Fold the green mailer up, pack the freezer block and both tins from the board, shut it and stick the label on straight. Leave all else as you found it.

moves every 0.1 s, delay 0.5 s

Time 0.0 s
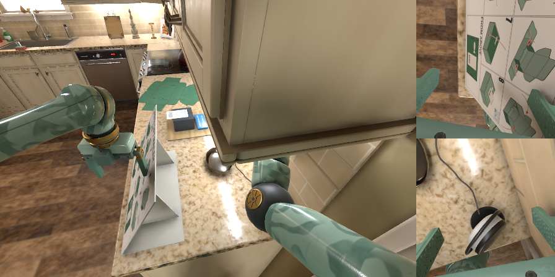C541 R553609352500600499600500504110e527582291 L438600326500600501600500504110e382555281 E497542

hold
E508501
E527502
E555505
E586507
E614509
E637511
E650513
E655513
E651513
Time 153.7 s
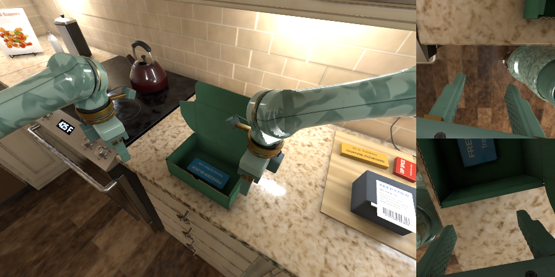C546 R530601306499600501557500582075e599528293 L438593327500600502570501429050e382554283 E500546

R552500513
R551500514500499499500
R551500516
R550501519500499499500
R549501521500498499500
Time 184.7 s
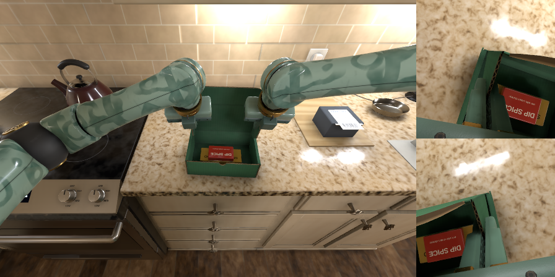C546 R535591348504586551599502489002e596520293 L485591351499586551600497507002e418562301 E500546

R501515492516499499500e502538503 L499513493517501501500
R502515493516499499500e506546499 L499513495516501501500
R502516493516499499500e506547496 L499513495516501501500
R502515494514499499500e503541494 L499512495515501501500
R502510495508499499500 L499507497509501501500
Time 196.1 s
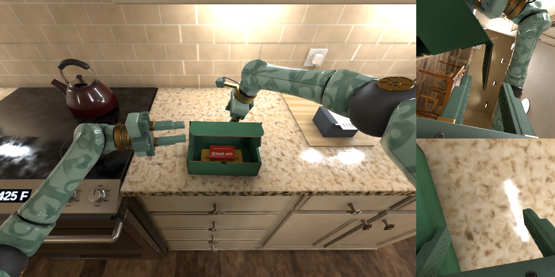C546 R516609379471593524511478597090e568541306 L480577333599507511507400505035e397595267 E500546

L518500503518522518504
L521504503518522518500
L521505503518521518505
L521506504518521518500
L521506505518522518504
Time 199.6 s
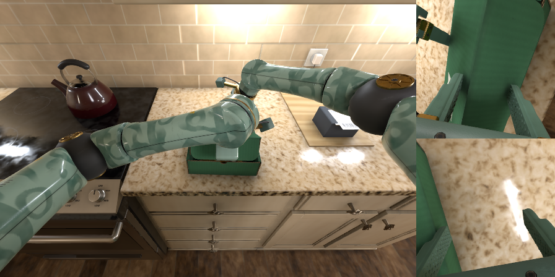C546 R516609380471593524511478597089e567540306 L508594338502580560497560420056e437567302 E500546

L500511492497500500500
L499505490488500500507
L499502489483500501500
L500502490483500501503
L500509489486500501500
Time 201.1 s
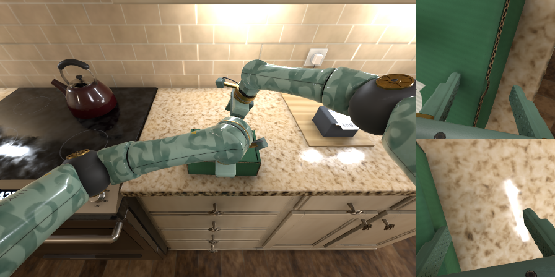C546 R516609379471593524511479597090e567540305 L508612331502591542496542410062e437576298 E500546

R534481504 L488464507508500500500e489486506
R535481503 L480458511514501499496e481487505
R537480500 L476465513519502498500
R540480496 L475474513523503497500
R542478493 L476481512526504497500
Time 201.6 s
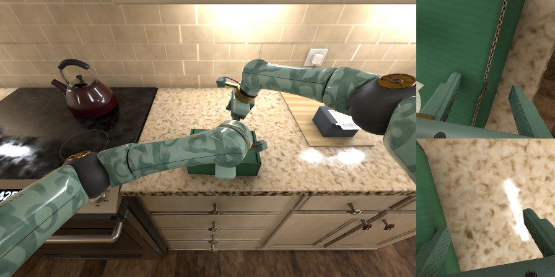C546 R522606380471593524511479597090e572539305 L507608332502589545497545411044e436574299 E500546

R540479489500500500490e531487487 L477486510527505496500
R531484479499500499500e533484482 L477487510528506496500
R519490468498499498483e532485481 L476486509528506496500
R509495459498499496500e530486479 L476486508527506496500
R502499452498499496484e528485479 L478487507526505496500
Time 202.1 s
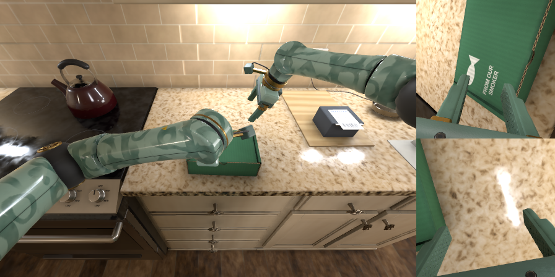C546 R541596380471593524511478597090e587534300 L496591338507570571496571430040e420572298 E500546

R499501448497499496500 L481489508521502498500
R499501448496499496485 L485492510513496500496
R499500449497498496500 L491497514503489502500
R499501448497498496484 L496501515495483503497
R499501449497499496500 L498503515489478504500e541521509
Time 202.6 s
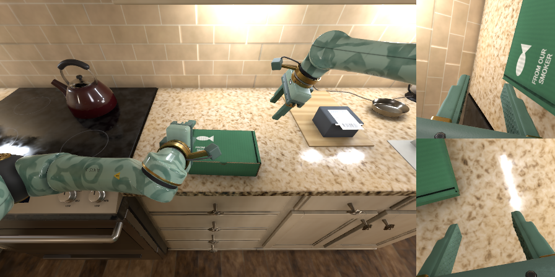C546 R553590364474594523509479597050e605526289 L483584343520525595497597475040e398570290 E500546

R499501449496499496484 L500504516486476505497
R499500449496498496500 L501504515485476505500
R499501452497498496500e509493485 L501505512486477505500
R499500470 L501503506491486503500
R499500489 L500501501496495501500
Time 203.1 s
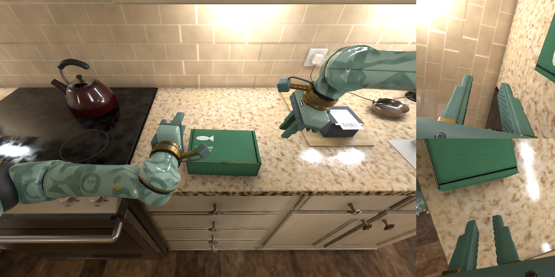C546 R552590336481596518505482598016e616521277 L477582350502515599497599485033e407576291 E500546

hold
hold
hold
L501500499
hold
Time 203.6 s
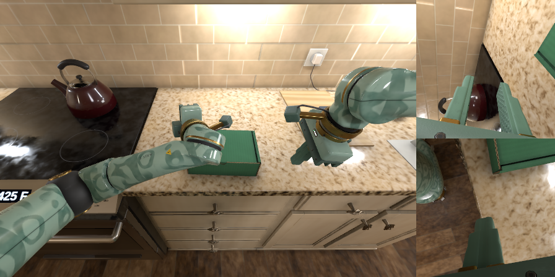C546 R552590315486598515503485599000e620518270 L477584357467535588500593463030e428585292 E500546

hold
hold
L501500499
hold
hold
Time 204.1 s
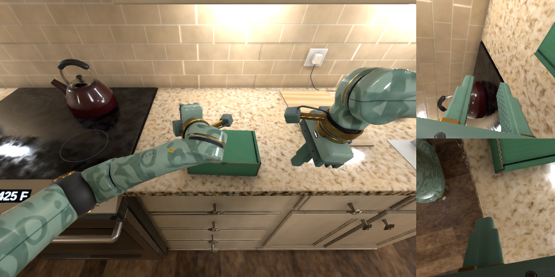C546 R552590314486598514502486599000e620518270 L477584357466535587500593462030e428585292 E500546

hold
B500496500
B500491500
B500487500
B500483500
B500478500
B499474500
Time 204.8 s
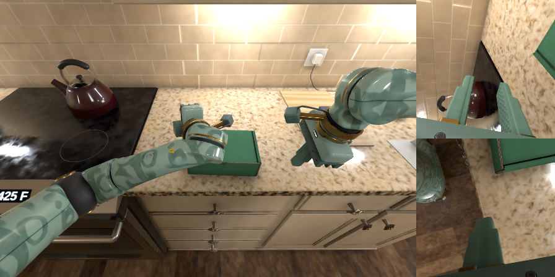C546 R552590314486598514502486599000e620518270 L477584356466535587500593462030e429585292 E500546

B499471500
B500467500
B500463500
B500460501
B500457501
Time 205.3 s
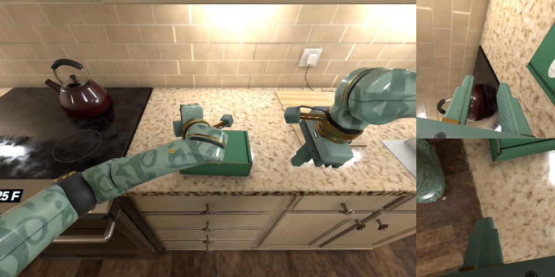C546 R552590314486598514502486599000e620518270 L478584356466535587500593462030e429585292 E500546

B499454500
B499451500
B499449500
B500449500
B500446501
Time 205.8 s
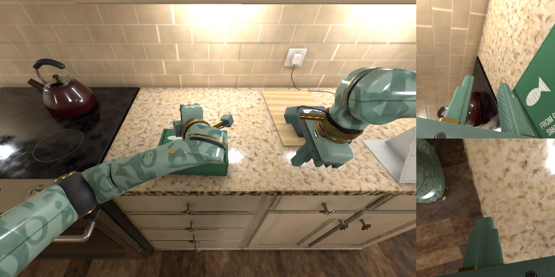C546 R552590314486598514502486599000e622518270 L477584356466535587500593462030e431585292 E500546

B499446501
B499444500
B500444500
B500444501
B499446500
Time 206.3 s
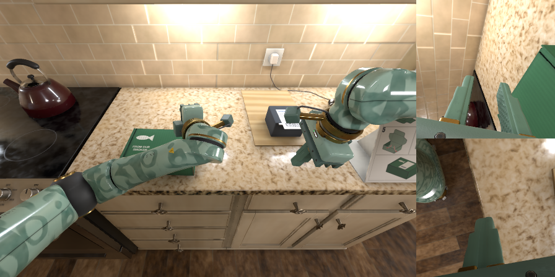C546 R552590314486598514502486599000e623518270 L477584356466535587500593462030e432585292 E500546

B499446500
B499447500
B500448500
B500450501
B499453501
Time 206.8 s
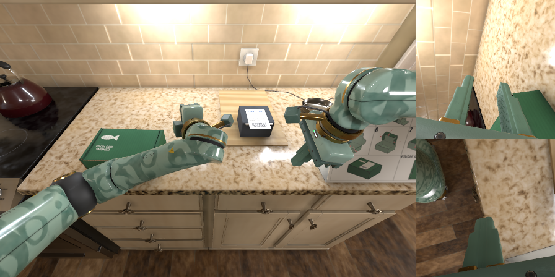C546 R552590314486598514502486599000e623518270 L477584356466535587500593462030e431585292 E500546

B499456500
B500458500
B500461500
B500464500
B500467501
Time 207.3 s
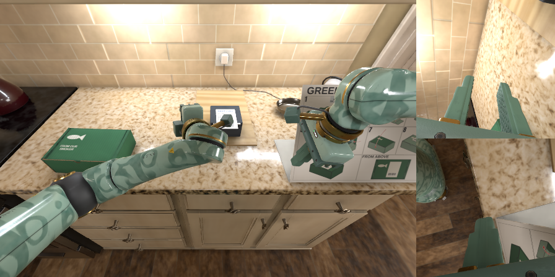C546 R552590314486598514502486599000e622518270 L477584356466535587500593462030e431585291 E500546

B499471501
B499476500
B500480500
B500484500
B500488500
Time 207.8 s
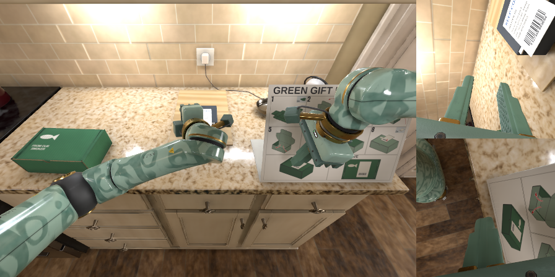C546 R552590314486598514502486599000e620518270 L477584356466535587500593462030e429585292 E500546

B500493500
hold
hold
hold
hold
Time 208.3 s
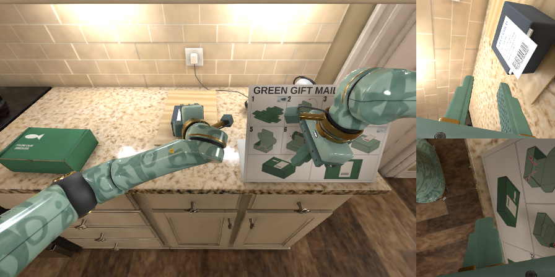C546 R552590314486598514502486599000e620518270 L477584356466535587500593462030e429585292 E500546

hold
L496515503505500500500
L493530506511499500500
L491535507513499500500
L493533507512500500500
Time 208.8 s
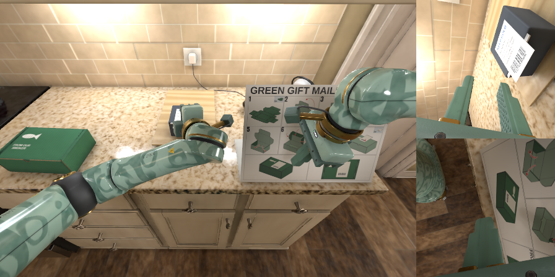C546 R552590314486598514502486599000e620518270 L477584356466535587500593462030e429585292 E500546

L495529510511500500500e498500500
L497524512509500500500e504498502
L499515514506500500500
L500506515
L500501515
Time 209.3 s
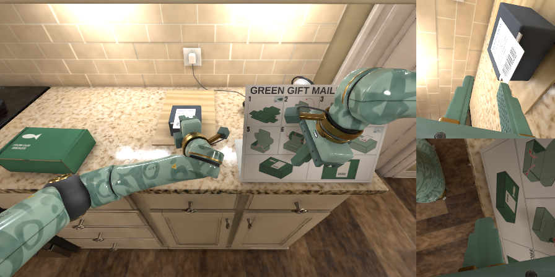C546 R552590314486598514502486599000e620518270 L475597359465521591500597477030e424586290 E500546

L500500513
L500500508
hold
hold
L500499499500500500485
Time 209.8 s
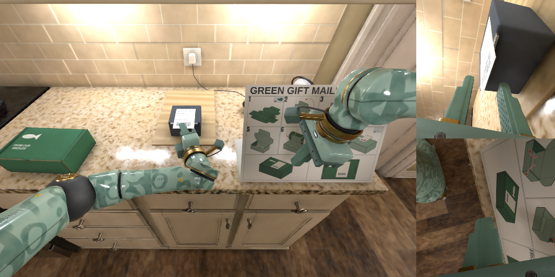C546 R552590314486598514502486599000e620518270 L474606367465509593500599490030e427585292 E500546

hold
hold
hold
L500500500500500500485
hold
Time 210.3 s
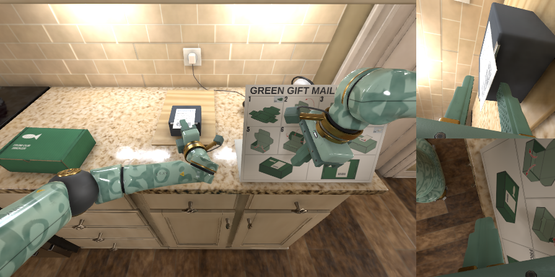C546 R552590314486598514502486599000e620518270 L474606370465510593500599489028e428584293 E500546

hold
hold
L500493498
L500484497
L500474496502500499500e493493504
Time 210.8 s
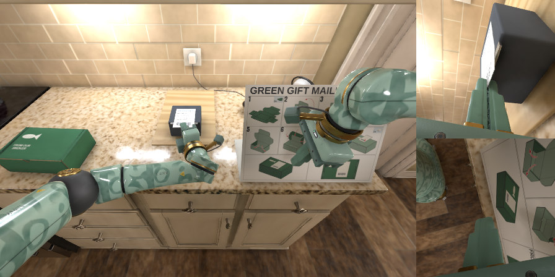C546 R552590314486598514502486599000e620518270 L474605370465509593499600490000e428584293 E500546

L500469495504500499500
L501466495506500500500
L502466492506500501500
L508474483504500500500
L515485473503500500500
L520492465501500500500e513515491
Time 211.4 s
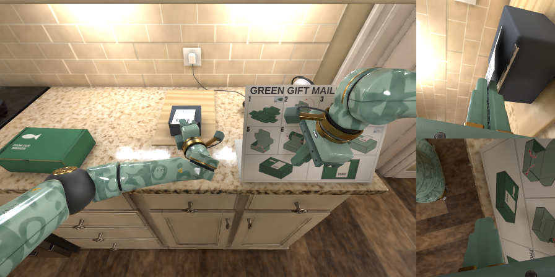C546 R552590314486598514502486599000e620518270 L474597369465508593500600492000e425581294 E500546

L522498461
L523500460500500500500
L523500460499500500500
L524500459499501500500
L522499462
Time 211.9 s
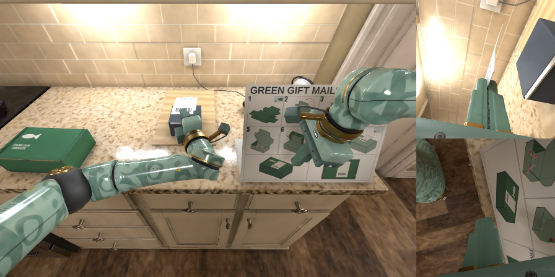C546 R552590314486598514502486599000e620518270 L480583357466502594500600498000e428585292 E500546

L513499477500500500500
L505500493
hold
hold
hold
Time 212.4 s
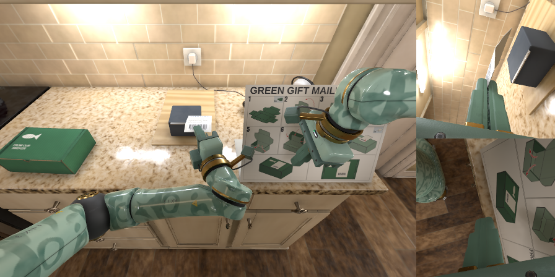C546 R552590314486598514502486599000e620518270 L492584335467503594500600497000e440597281 E500546

hold
L499499500
hold
hold
hold
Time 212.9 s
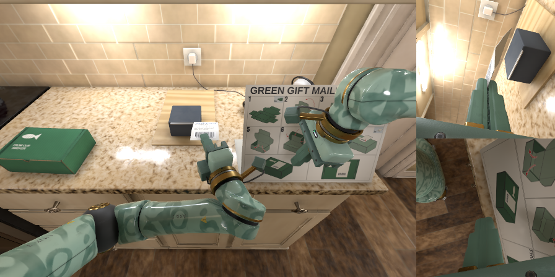C546 R552590314486598514502486599000e620518270 L494584333467503594500600496000e441598280 E500546

B500501500
B500506500
B500512500
B500519499
B500525499
B499531499
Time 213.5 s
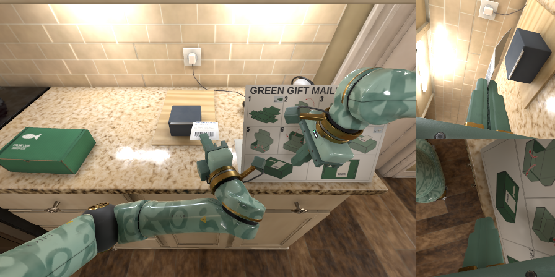C546 R552590314486598514502486599000e619518270 L493583333467503594500600497000e441598280 E500546

B499537499
B500542499
B500547499
B499551498
B499554498
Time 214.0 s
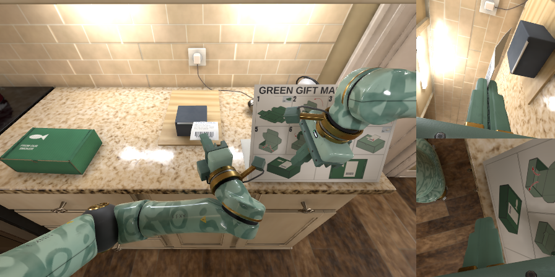C546 R552590314486598514502486599000e618518270 L493584333467503594500600497000e439598280 E500546

B500558498
B500560498
B499562498
B499562499
B499562499
